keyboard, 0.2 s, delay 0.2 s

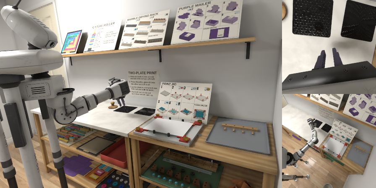R -195 428 1461, 21 94 25, 96 -15 -22, 23. Base. Camera 1326, -2 23 97, 100 7 0

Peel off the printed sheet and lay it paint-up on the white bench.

> d30 f5 s36 k4 e4 l3 x10
